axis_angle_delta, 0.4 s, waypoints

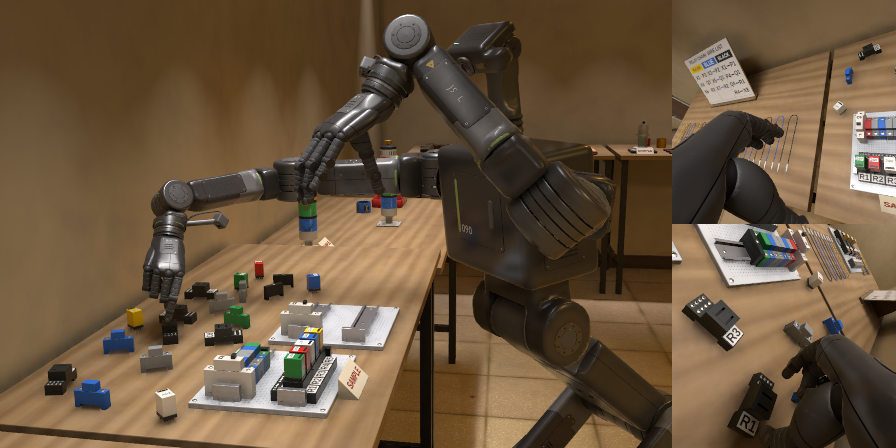R 661 -218 61, 19 -3 -98, 18 98 0, 37, tips 15 11 124, 15 83 126, 6 44 74, -10 40 66, -21 39 59. L 486 232 338, 0 0 -100, -100 0 0, 96, tips 15 12 123, 21 -106 124, 4 -106 125, -13 -107 122, -28 -104 102. Base. Camera 901 1178 502, -39 -90 -20, -92 40 -3

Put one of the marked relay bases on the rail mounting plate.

right position: -0.1 0.0 -1.7; rotation: -0.02 0.08 1.00 0.7; gripper: 2.9; thumb: 0.0 0.5 0.0; index: 0.0 -0.6 0.0; middle: 0.0 0.0 0.0; little: 0.0 0.0 0.0
left position: 0.0 0.0 0.0
base: 0.0 0.0 0.0
